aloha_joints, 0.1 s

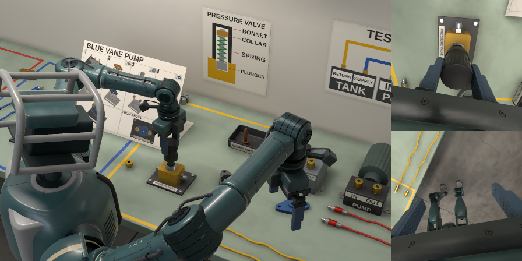R joints 137 27 -122 69 -49 99 -146, 504 -202 402, 0 0 -100, 0 -100 0, 110. L joints 115 78 -118 112 94 -86 160, 390 383 143, -1 0 -100, 80 59 0, 44. Torso joints 422. Base. Camera 48 -1073 1363, 22 76 -61, 96 -29 -1
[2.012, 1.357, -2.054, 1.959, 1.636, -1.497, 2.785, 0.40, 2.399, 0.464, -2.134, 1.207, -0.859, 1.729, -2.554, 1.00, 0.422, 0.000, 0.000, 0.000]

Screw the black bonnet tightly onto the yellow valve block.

[1.971, 1.358, -2.068, 1.964, 1.604, -1.447, 2.879, 0.31, 2.399, 0.464, -2.134, 1.207, -0.859, 1.729, -2.554, 1.00, 0.422, 0.000, 0.000, 0.000]
